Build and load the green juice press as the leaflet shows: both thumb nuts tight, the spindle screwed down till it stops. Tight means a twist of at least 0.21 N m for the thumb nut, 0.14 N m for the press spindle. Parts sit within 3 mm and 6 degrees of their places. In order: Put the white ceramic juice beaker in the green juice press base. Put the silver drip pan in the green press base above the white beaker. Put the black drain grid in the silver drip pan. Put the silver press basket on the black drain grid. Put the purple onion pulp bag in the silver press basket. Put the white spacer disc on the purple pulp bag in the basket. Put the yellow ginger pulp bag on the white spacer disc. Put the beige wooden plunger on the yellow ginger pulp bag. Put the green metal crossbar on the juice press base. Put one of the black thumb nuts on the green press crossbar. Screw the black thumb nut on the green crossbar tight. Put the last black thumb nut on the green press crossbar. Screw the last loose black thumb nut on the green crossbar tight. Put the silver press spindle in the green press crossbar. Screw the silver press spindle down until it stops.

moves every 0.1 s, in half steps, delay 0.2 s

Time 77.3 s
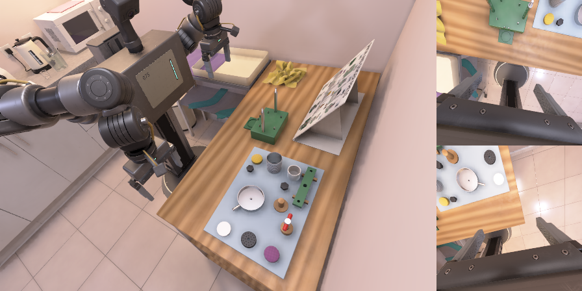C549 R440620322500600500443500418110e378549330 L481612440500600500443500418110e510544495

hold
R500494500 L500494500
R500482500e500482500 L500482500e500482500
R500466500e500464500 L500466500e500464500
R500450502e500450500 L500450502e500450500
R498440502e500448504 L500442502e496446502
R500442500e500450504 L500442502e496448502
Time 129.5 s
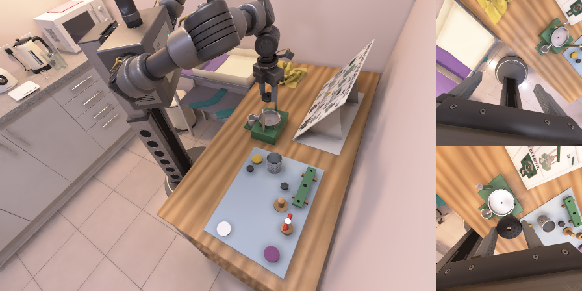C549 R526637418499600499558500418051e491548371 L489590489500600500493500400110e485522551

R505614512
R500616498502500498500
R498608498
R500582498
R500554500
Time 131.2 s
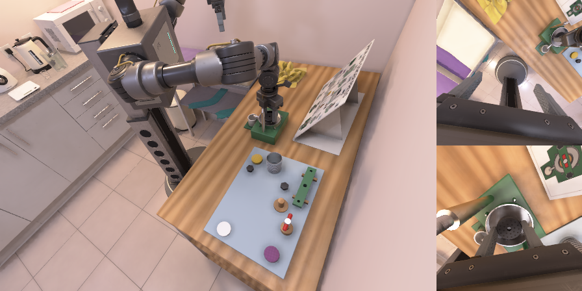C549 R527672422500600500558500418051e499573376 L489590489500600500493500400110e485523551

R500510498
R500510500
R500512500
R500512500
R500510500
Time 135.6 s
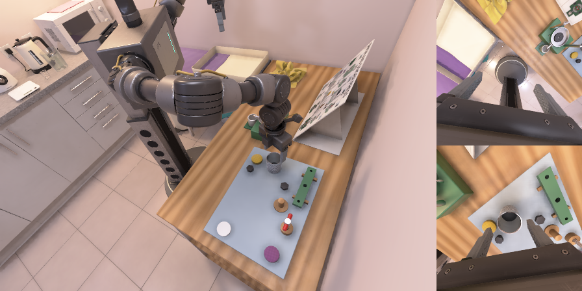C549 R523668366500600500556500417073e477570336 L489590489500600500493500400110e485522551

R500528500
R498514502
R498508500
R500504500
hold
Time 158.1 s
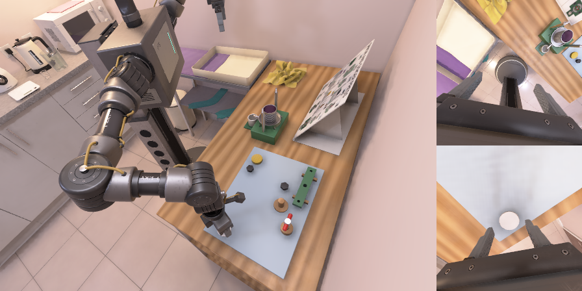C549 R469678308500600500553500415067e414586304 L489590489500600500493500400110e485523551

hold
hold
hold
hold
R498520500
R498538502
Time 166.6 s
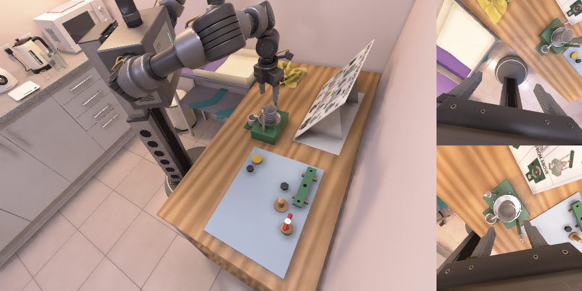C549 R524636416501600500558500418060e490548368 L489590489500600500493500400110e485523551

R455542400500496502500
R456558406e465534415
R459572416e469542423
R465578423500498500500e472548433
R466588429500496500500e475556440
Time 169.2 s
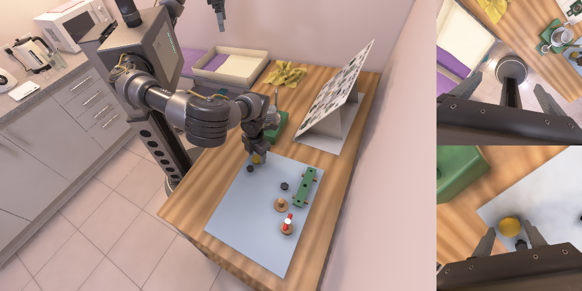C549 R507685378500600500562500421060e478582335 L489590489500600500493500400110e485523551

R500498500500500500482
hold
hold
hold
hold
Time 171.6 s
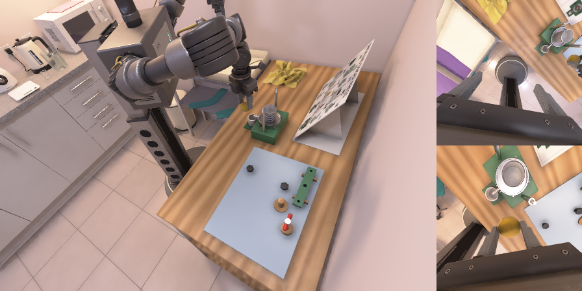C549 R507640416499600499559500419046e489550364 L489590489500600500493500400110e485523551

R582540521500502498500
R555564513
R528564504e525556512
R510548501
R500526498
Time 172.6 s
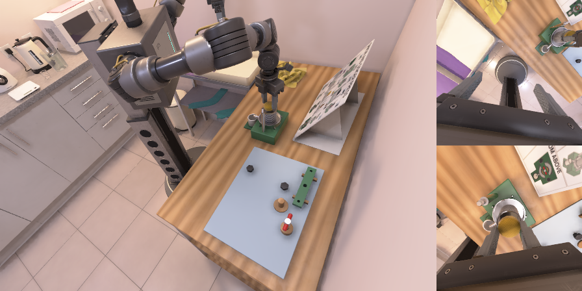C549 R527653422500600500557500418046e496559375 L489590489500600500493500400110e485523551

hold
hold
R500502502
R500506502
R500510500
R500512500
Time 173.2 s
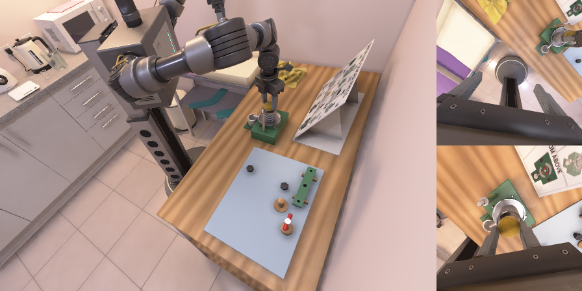C549 R527653422500600500557500418046e496559375 L489590489500600500493500400110e485523551

R502512500
R500512500
R500510500
R500510500
R500508500
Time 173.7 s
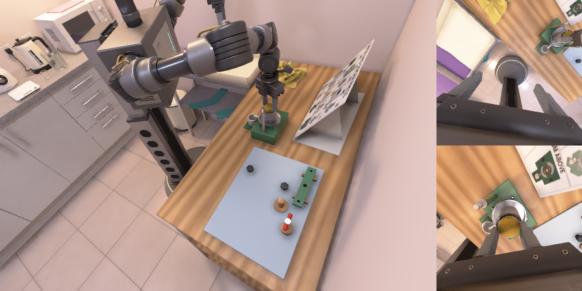C549 R527656422500600500557500418046e497562375 L489590489500600500493500400110e485523551

hold
hold
hold
R500500500500500500515
R500500500500500500511
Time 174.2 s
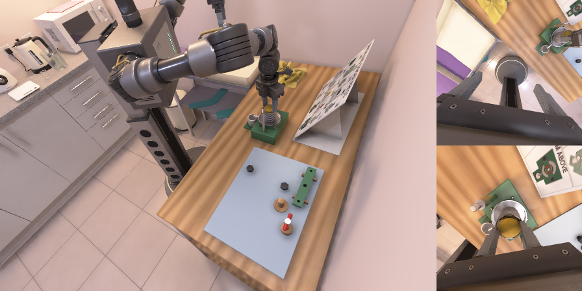C549 R527657422500600500557500418046e497562375 L489590489500600500493500400110e485523551

hold
hold
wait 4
R501486486
R503474468500502500497
R510476435500502500507
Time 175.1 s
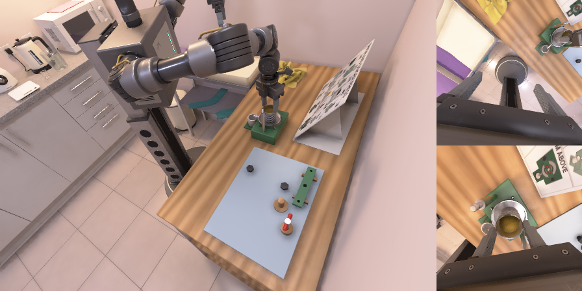C549 R527657422500600500558500418057e497562375 L489590489500600500493500400110e485523551

R512488405500500500505e474488435
R516502385e470496427
R516510381500500500505e468502427
R514516383e470510431
R508518382e468512433
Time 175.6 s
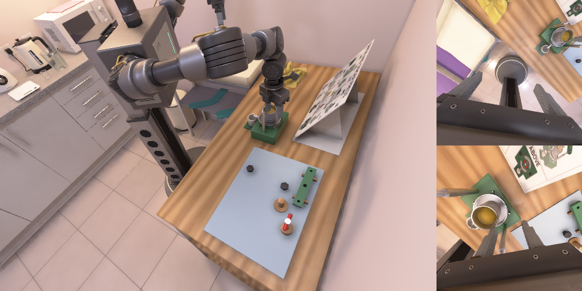C549 R530654402500600500557500418048e491560360 L489590489500600500493500400110e485523551

R500520386e466514435
R496520383500500500495e464520435
R492522383e460522434
R488522385e458536432
R482524384e455534436
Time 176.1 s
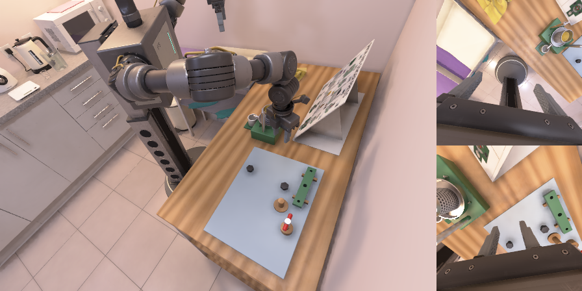C549 R531659374500600500557501418044e482564343 L489590489500600500493500400110e485523551

R480524386498502500495e455522444
R476524383e456520450
R476524387e454530450
R475524393500500500500
R476522404
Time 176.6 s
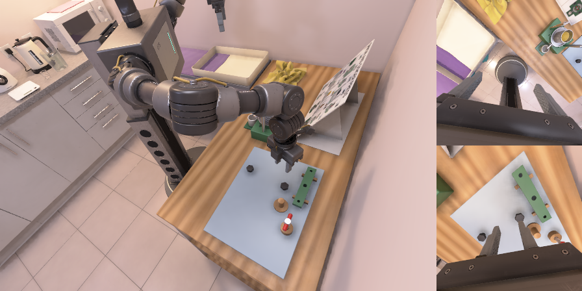C549 R526665345500600500557500418039e471571329 L489590489500600500493500400110e485523551

R482516426
R486512451498500500503
R494504475
R497502488500500500495
R498500496
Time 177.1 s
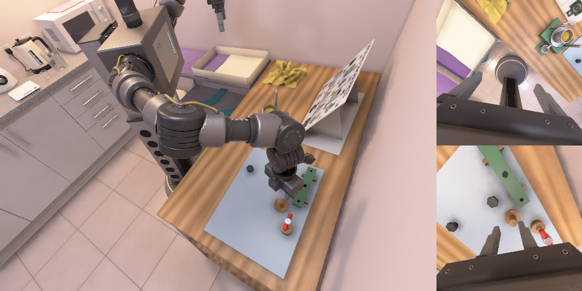C549 R522669326500600500557500418042e465575324 L489590489500600500493500400110e485523551

hold
R500500500498500500505
R500498502500500500515
hold
R500498500500500500495
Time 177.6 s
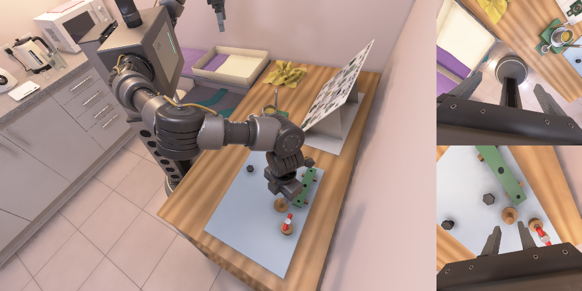C549 R521670325500600500557500418036e465575324 L489590489500600500493500400110e485523551

R500500500
hold
hold
hold
hold
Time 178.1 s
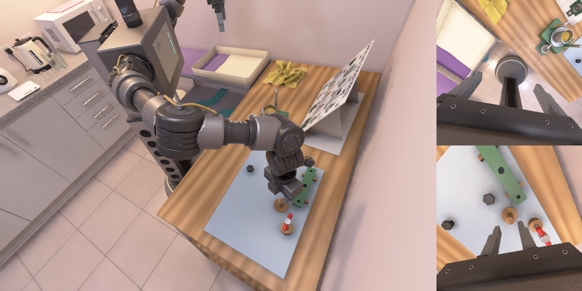C549 R521669325500600500557500418036e465575324 L489590489500600500493500400110e485523551

R502516500
R502532500e502528498
R502548500
R500552498
R500542498
R500528500
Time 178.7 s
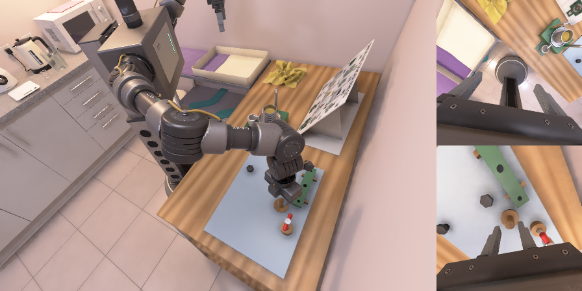C549 R522677325500600500557500418036e467581325 L489590489500600500493500400110e485523551

R500514502
R500508502
hold
hold
hold
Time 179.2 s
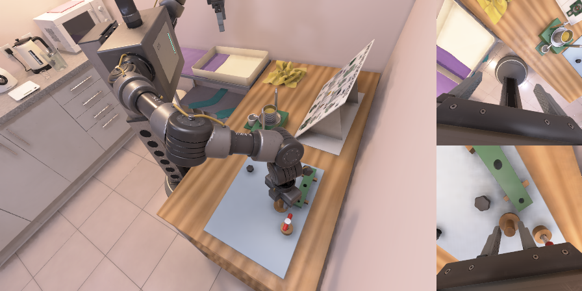C549 R522682325500600500557500418036e467584325 L489590489500600500493500400110e485523551

R500500500500500500479
hold
hold
hold
hold
R500500500500500498493
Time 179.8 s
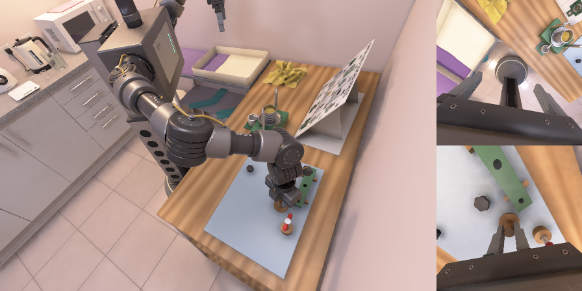C549 R522682325500600500557500418021e467584325 L489590489500600500493500400110e485523551

R500500500500500500504
hold
hold
hold
hold
R498478500
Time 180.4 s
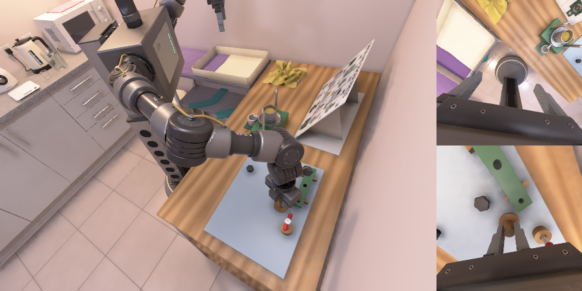C549 R522682325500600500557500418021e468584325 L489590489500600500493500400110e485523551

R500452502
R507422517
R511410537
R522416566500500500500e515452517
R530434589e529458531
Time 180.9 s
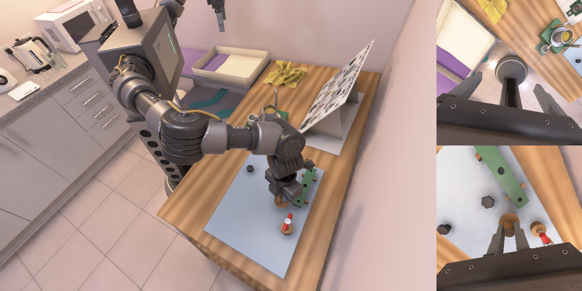C549 R523669328500600500557500418021e466577324 L489590489500600500493500400110e485523551

R535454605e544468544
R536466612
R536472616e551476557
R530476615e549470560
R524476617e545474560
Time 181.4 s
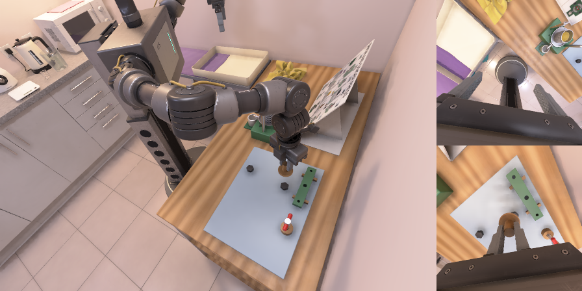C549 R531657353500600500557500418021e476569335 L489590489500600500493500400110e485523551

R516476620e541480560
R508476619e537474561
R500476618e533468563
R492476618e531470563
R486478617e529480561
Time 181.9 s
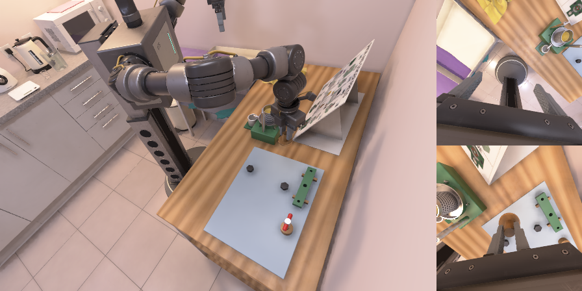C549 R535652382500600500557500418021e486562350 L489590489500600500493500400110e485523551

R480478617e525480560
R476480616e522472568
R476484612e520472572
R477492602e520484568
R481504577
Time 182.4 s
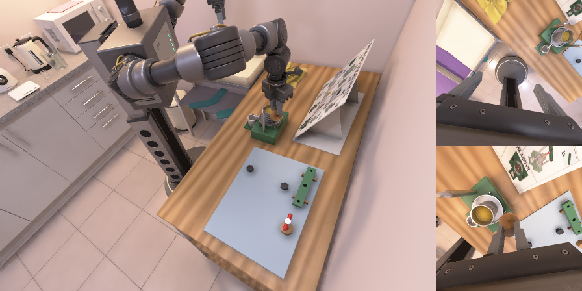C549 R530647410500600500557500418021e492556367 L489590489500600500493500400110e485523551

R488514547
R494516522
R499512508
hold
hold
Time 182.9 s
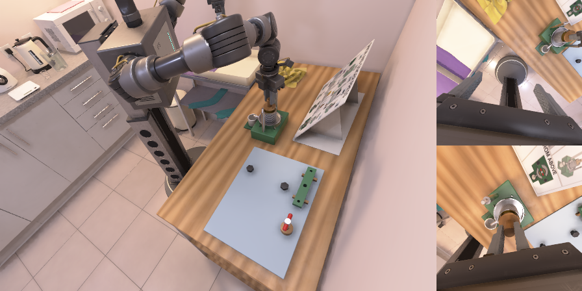C549 R527649422500600500557500418021e495558374 L489590489500600500493500400110e485523551

hold
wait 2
R500502498
R500506500
R500508500
R500510500
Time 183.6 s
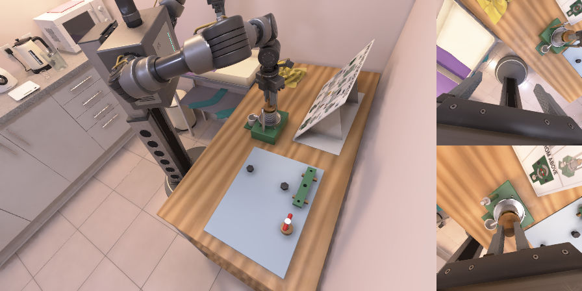C549 R527649422500600500557500418021e496558374 L489590489500600500493500400110e485523551

R500510500
R500512500
R500510500
R500510500
R500510500
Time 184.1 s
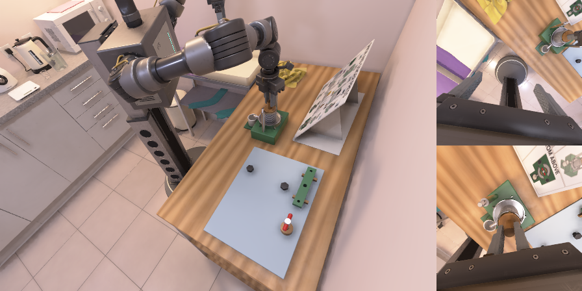C549 R528652422500600500557500418021e496560374 L489590489500600500493500400110e485523551

R500510500
R500510500
R500510500
R498508500
R500500500
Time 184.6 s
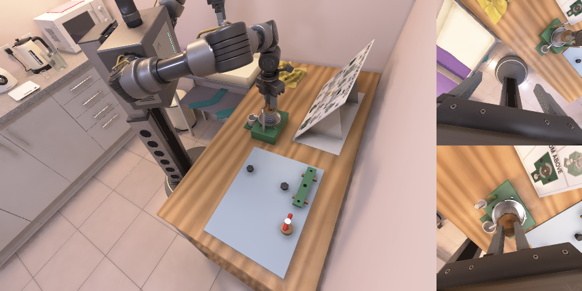C549 R528655422500600500557500418021e497562374 L489590489500600500493500400110e485523551

hold
R500500500
hold
hold
hold
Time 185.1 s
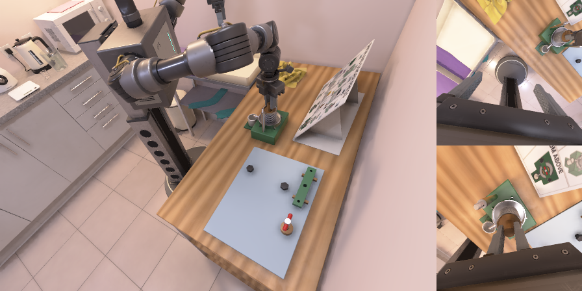C549 R528655422500600500557500418021e497562374 L489590489500600500493500400110e485523551

R500500500500500500514
R500500500500500500511
hold
hold
hold
hold
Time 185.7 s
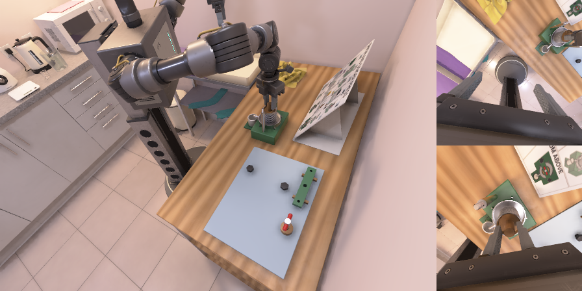C549 R528655422500600500557500418032e497562374 L489590489500600500493500400110e485523551

R498478500
R500456496500500500504
R506434474500496500500
R511432449500492500500
R517458417500490500500
R521494397500488500500e475492442
R524526388500486500500e479510440
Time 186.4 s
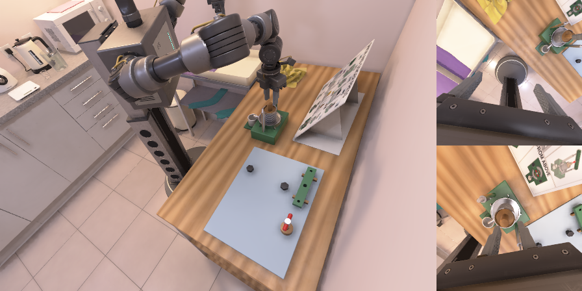C549 R529642416500600500560500420036e492554368 L489590489500600500493500400110e485523551

R526536388498484500503e481518444
R524544390498484500500e484528448
R521544393498486500503e486530455
R522548391500486500500e486528459
R523550394500486500500e487536461
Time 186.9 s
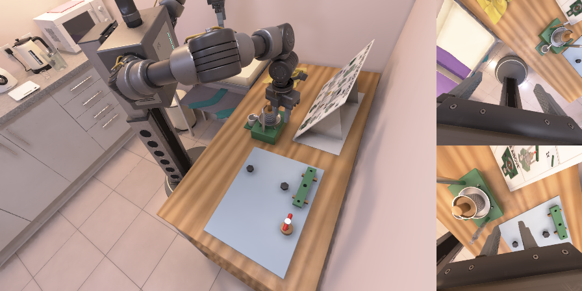C549 R535649389500600500569500428041e487559354 L489590489500600500493500400110e485523551

R523550394500486498500e491542465
R523552396498486498503e493552467
R523552394498486500500e494554473
R523552398500486500500e500560482
R521550403500488500500e503556490
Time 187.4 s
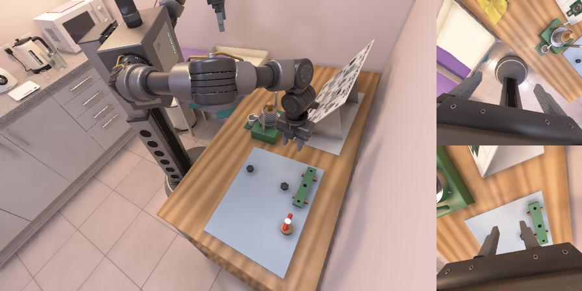C549 R540662363500600500577500437044e485570347 L489590489500600500493500400110e485523551

R520546411498488498500e506558501
R516534433498492498500
R510524457500494500505
R506512478
R503506490
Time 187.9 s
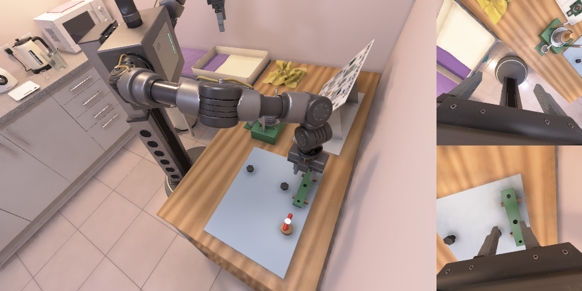C549 R545673341500600500583500444044e487581346 L489590489500600500493500400110e485523551

R502502496498500498497
hold
hold
hold
hold
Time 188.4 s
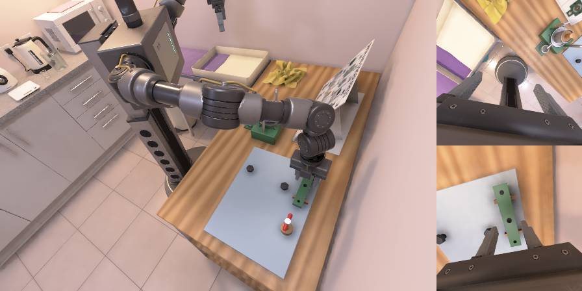C549 R545674339500600500584500445046e487582347 L489590489500600500493500400110e485523551

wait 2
R500514500
R500530502500498502500
R500544502
R502546502500498500500
R500538502
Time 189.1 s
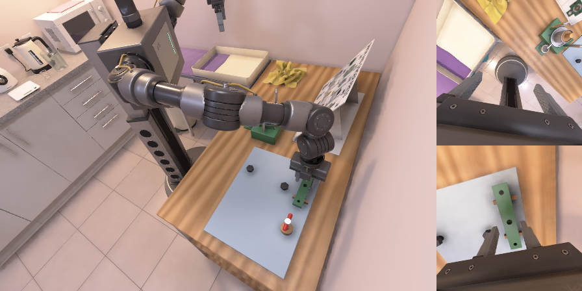C549 R545679339500600500584500446046e488586348 L489590489500600500493500400110e485523551

R500524500
R500512500
R500506500
hold
R500502500
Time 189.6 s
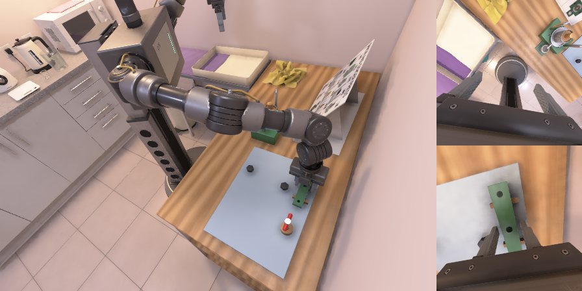C549 R545685340500600500584500446046e489590349 L489590489500600500493500400110e485523551

R500502500500500500480
hold
hold
hold
hold
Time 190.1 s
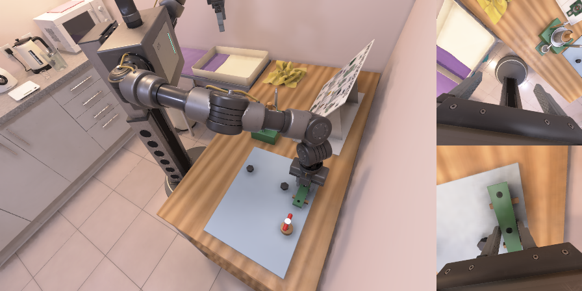C549 R546685340500600500584500446032e489590349 L489590489500600500493500400110e485523551

hold
R500498500500500500493
R500498500500500500504
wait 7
R498496502
hold
hold
hold
R497480508
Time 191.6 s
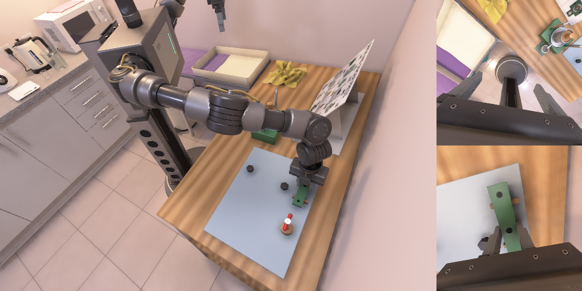C549 R545685340500600500584500446032e489590349 L489590489500600500493500400110e485523551

R496458520
R490436545
R484426569
R478422586
R478426594
R477432598
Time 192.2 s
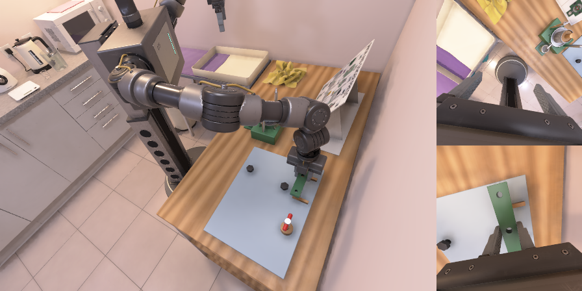C549 R543673349500600499584499446032e486579345 L489590489500600500493500400110e485523551

R479436601e505452516
R477438602e508436529
R475438602e509440533
R475440604e510442541
R477442606e512444547
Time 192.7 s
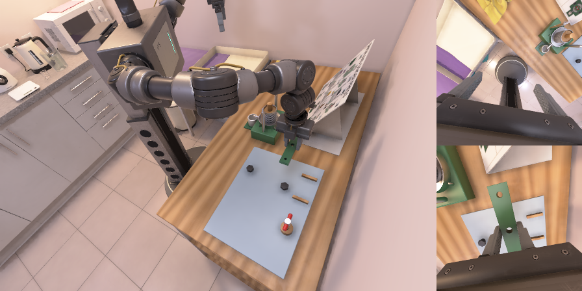C549 R538657373500600500584499446032e486566349 L489590489500600500493500400110e485523551

R477446604e514450551
R477446606e511448555
R475450606502502500500e511446563
R474452608
R475464604
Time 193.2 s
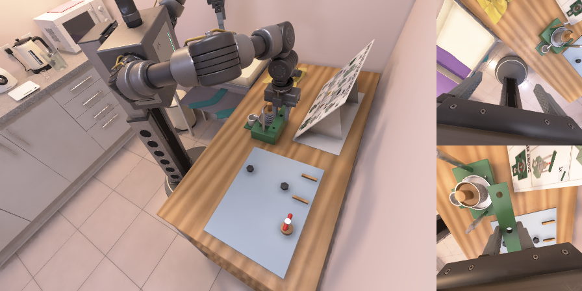C549 R532643399500600500584500446032e489553362 L489590489500600500493500400110e485523551

R478478596
R484500569
R491514539
R497518514
R500512504500500500500
